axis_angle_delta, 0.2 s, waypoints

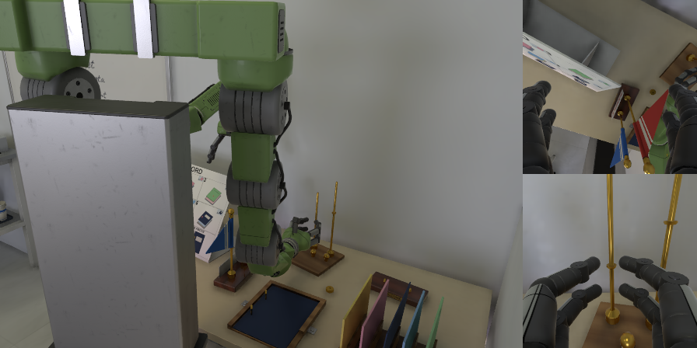R 615 -298 120, 94 -35 0, -35 -94 0, 20, tips 18 -18 147, 18 18 147, -18 18 147, -18 -18 146. L 635 -19 333, 0 0 -100, 0 -100 0, 126, tips 18 74 147, 18 -74 147, -18 -74 147, -18 74 147. Base. Camera -690 -344 815, 92 15 -36, 17 -98 2

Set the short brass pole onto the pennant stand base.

right position: 2.4 -1.2 -0.1; rotation: 0.10 0.15 0.98 0.5; gripper: 2.0; thumb: 0.0 0.0 0.1; index: 0.0 0.0 0.0; middle: 0.0 0.0 0.0; ring: 0.0 0.0 0.1
left position: 0.1 0.0 0.0
base: 0.0 0.0 0.0
